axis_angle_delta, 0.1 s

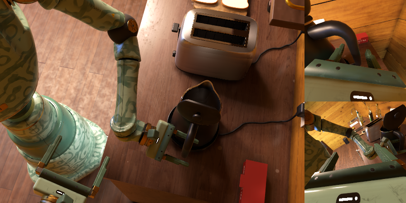R 413 157 335, -61 77 -19, 78 57 -25, 110. L 519 412 123, 76 60 -23, 50 -78 -38, 64. Camera 645 218 1045, -33 19 -93, 53 85 -2

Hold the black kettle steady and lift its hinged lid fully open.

right rotation: -0.11 -0.22 0.97 0.1
left position: -0.4 -0.4 0.1; rotation: 0.14 0.91 0.38 0.1
